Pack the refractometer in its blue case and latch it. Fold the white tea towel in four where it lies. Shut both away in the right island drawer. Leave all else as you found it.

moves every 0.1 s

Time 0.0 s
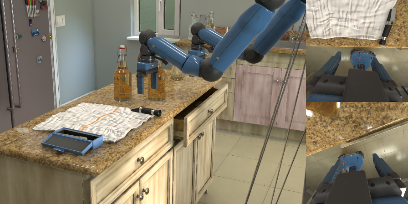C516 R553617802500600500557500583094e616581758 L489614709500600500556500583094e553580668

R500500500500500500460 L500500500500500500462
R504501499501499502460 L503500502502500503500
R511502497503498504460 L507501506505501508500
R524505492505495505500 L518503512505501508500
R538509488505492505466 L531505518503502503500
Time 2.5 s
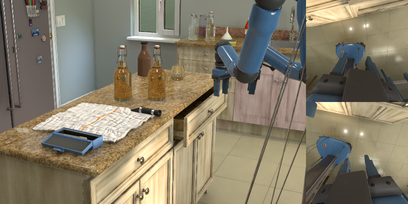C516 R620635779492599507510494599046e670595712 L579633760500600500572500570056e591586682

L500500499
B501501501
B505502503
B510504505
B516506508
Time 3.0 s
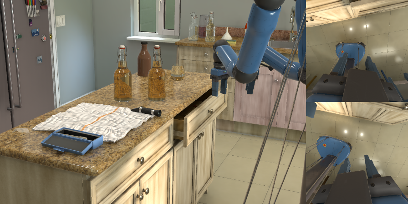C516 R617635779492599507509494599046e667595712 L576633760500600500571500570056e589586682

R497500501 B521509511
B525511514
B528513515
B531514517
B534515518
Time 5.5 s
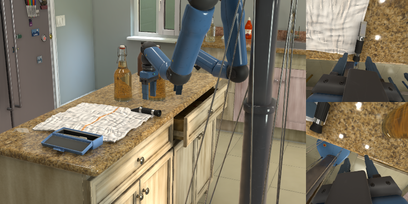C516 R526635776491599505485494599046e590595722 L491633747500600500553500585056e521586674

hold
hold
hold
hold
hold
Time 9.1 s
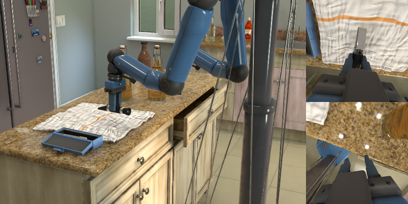C516 R526635776491599505485494599046e590595722 L451635702496600493551508586028e514591656

L464500451497499502500
L464500451497499502500
L464499450497499502500
L464499451497499502500
L465499452497499502500
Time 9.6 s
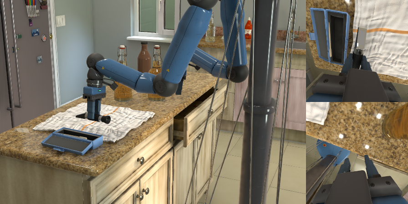C516 R526635776491599505485494599046e590595722 L431635675494599488549514586028e507591649

L468499456497499502500
L473499463
L481499475498500501500
L489500486
L495499493
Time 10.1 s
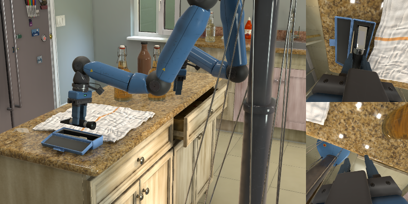C516 R526635776491599505485494599046e590595722 L420635660492599485548517586028e501589646

L498499497
hold
L500499500
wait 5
L501499500
hold
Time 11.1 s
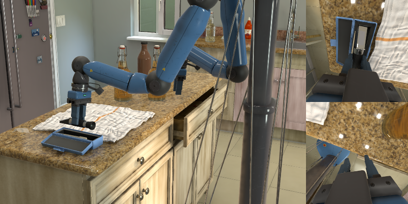C516 R526635776491599505485494599046e590595722 L420635659492599485548517586028e500588645

hold
hold
L502504501
L503509501
L502513500500501500500
L502514500
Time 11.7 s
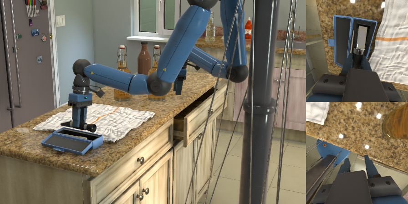C516 R526635776491599505485494599046e590595722 L421638659492599485549517586028e501589645

L502513500
L501511500
L500510500
L500508500500501500510
L500504500500501500504
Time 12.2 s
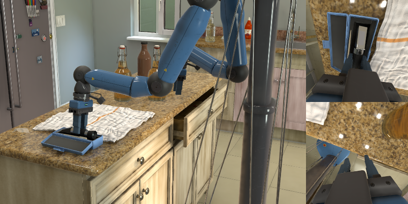C516 R526635776491599505485494599046e590595722 L421645660492599485550517585028e502589645

L500500500
L500492500
L500485499
L499480498500504500500
L498479496500510499500
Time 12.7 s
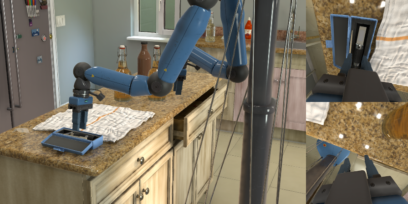C516 R526635776491599505485494599046e590595722 L421640659492599485552517584032e502589645

L495486491501521497500
L491494486502531496509
L490497484502537496500
L490498484501539496500
L491498485501540495500
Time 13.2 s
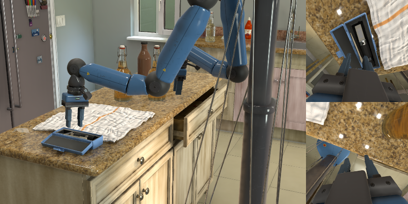C516 R526635776491599505485494599046e590595722 L416635652492599492590511542041e499588641

L491498485501540495500
L491497484501540496500
L492497484502539496500
L493498486502535496500
L494498488501529497500
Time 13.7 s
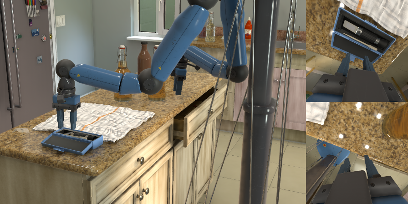C516 R526635776491599505485494599046e590595722 L412634644498600500596502472041e492585638

L495498491500519498500
L497499495500511499500
L499500498500505499500
L500499499500502500500
L500499500
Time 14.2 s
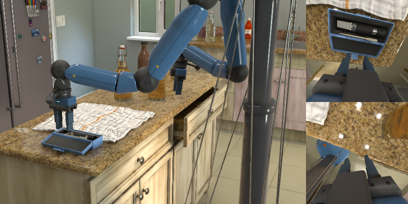C516 R526635776491599505485494599046e590595722 L410634641500600500588500452041e489583637

hold
hold
L498503497
L496508493
L493514487
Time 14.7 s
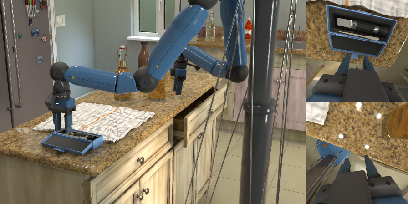C516 R526635776491599505485494599046e590595722 L409636639500600500588500452041e489583636

L490520483
L489523482
L490523484
L495522490500501500500
L498520496
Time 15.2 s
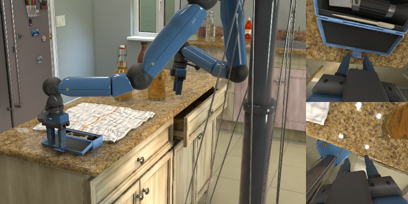C516 R526635776491599505485494599046e590595722 L404649632500600500588500452041e483579633

L500517500
L500512501500500501497
L500506500500500500496
hold
hold
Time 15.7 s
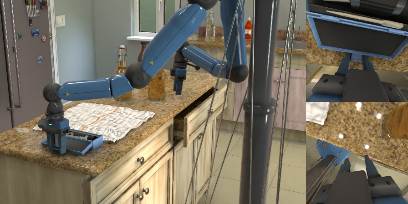C516 R526635776491599505485494599046e590595722 L404653632500600500588500452037e482578633

hold
L500500500500500500497
hold
L501499500500500500497
hold
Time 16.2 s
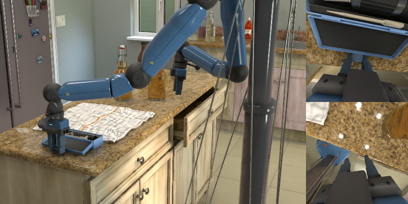C516 R526635776491599505485494599046e590595722 L404653632500600500588500452032e482578633

hold
R499500500 L500499500
R493500500500497500500 L499493499
R485500499500494499500 L499486499
R473499499500490499500 L500477499
R463500499500486499500 L501471501
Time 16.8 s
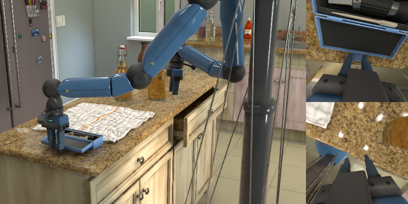C516 R519635776491600504477494597046e586597727 L404647631500600500588500452032e483579633

R458500499500484498500 L502467505
R456500498500483498500 L505467510499500500500
R456499498500483498500 L508469515
R457499498500483499500 L510473519498500501500
R457499499500483499500 L511480519490500505500
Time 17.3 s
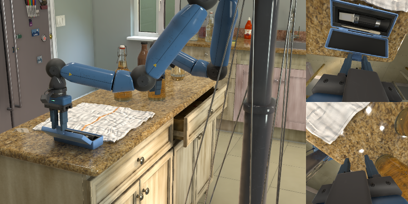C516 R495635775495600502447495585046e568597739 L407630637499600498588500452032e487582636

R456500499500483499500 L510486518482500509500
R456500499500483499500 L510490518478500512500
R457499499500483499500 L510493518476500513500
R457499498500483498500 L510495518475500513500
R457499498500483498500 L509497518475500513500
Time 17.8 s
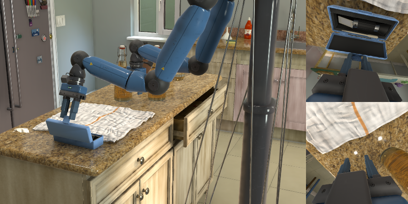C516 R471635775498600501423498563046e546592746 L413625647478589460588500452032e500588646

R457499498500483499500 L509499518475500513500
R460499498500485499500 L509501518476500513500
R470499499500489500500 L510503518476500513500
R482499500500493500500 L511505519478500511500
R492500500 L512510523486501507500
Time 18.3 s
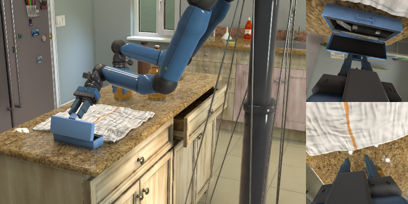C516 R453635774500600500410500543046e529583750 L418626657460555426588500452032e507589655

R497499500500499500500 L513516525495501503500
R499500500 L512521522499500501500
L510524518
L508524513
L505521509
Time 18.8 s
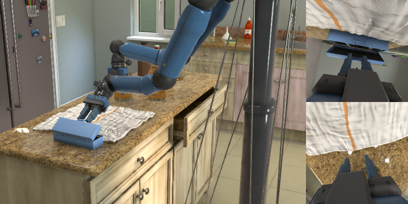C516 R452635774500600500409500542046e528582750 L424637668458549424588500452032e506587662

L503518506
L502515503
L501512502
L501510501
L500507500
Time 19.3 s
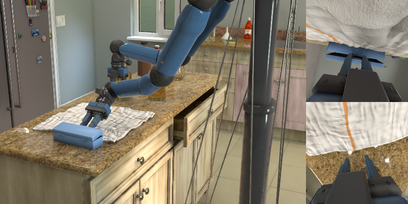C516 R452635774500600500409500542046e528582750 L425645670458549424588500452032e504585665

L500506500
L500505500
L500504500501500500512
hold
hold
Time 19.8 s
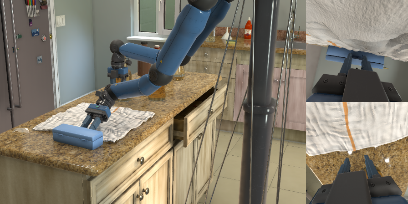C516 R452635774500600500409500542046e528582750 L425647670458550424588501452032e503584666

hold
hold
hold
L501499500
L502494503
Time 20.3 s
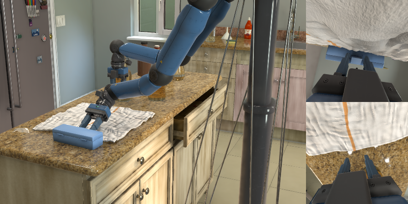C516 R452635774500600500409500542046e528582750 L425647671458550424588500452044e503584666

L503488505500500500540
L504483506502497501540
L504481505506493502536
L501485499512485505500
L499493492517477508500
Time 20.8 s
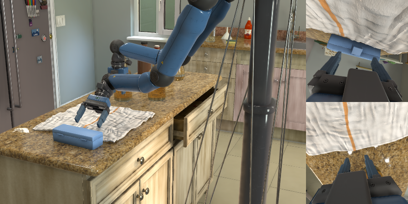C516 R452635774500600500409500542046e528582750 L427639672468558425594511468094e504585664

L497497489520473509500
L496498489522472510500
R500499499 L496498489523471510500
L496499489523470510500
L496498491523470510500
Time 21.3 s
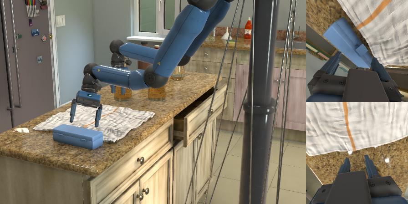C516 R452635774500600500409500542046e528582750 L424638666492583446591529531094e499585658

L495497492523470510500
L494497492523471510500
L493497491522473510500
L494497492519476508500
L495496494515480507500
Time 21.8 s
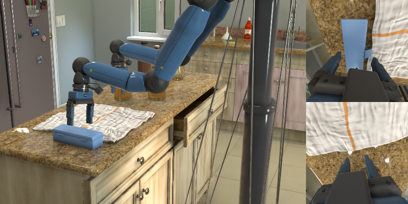C516 R452635774500600500409500542046e528582750 L421636662495598480557519580094e499587648

L497498496510487505500
L498499498506493503500
L499499499503497501500
hold
L500500500500499500500
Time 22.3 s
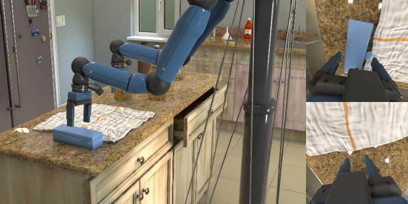C516 R452635774500600500409500542046e528582750 L420636661493599488548514587094e500588645

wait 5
R501500500
hold
hold
L500499499
hold
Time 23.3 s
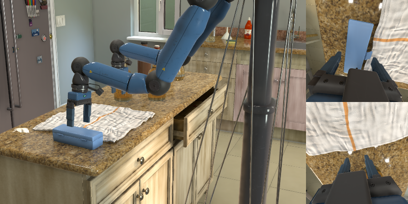C516 R452635774500600500409500542046e528582750 L420636661493599488547514587094e500588645

L500501500
L499506499
L499511497
L499515497
L499518498
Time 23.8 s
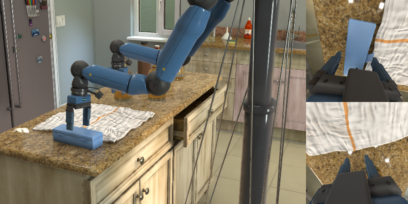C516 R452635774500600500409500542046e528582750 L420640660494599488547514587094e500588645

L500516499
L500512500500500500492
L500509500
L500505500
L500503499
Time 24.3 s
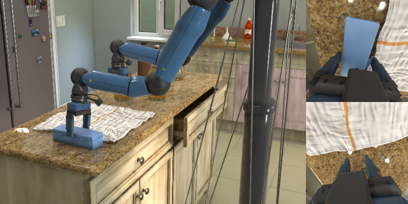C516 R452635774500600500409500542046e528582750 L419646660494599488547514587089e500588645

L500503499500500500460
L501503500500500500490
L501504501500500500490
L501505501501500500490
L501506501501500499490
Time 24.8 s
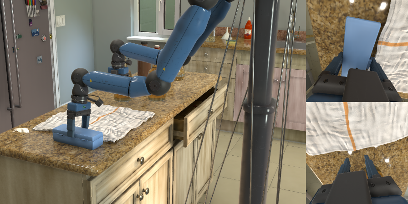C516 R452635774500600500409500542046e528582750 L419647660493599487547515587080e500588645

L501507500
R499500500 L501508500501500499500
hold
hold
hold
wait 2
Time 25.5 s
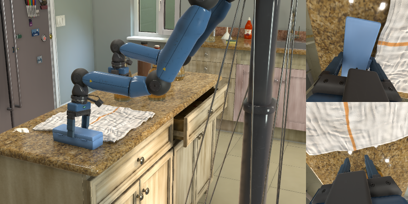C516 R452635774500600500409500542046e528582750 L419647660493599487547515587080e500588645

L499501500500500500500
hold
hold
hold
hold
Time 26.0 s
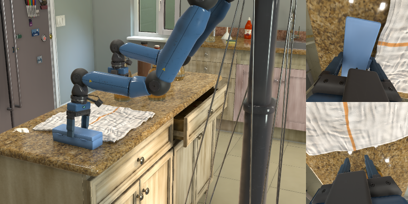C516 R452635774500600500409500542046e528583750 L419647660493599487547515587080e500588645

L500500500
hold
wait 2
L500500500500500500514
hold
hold
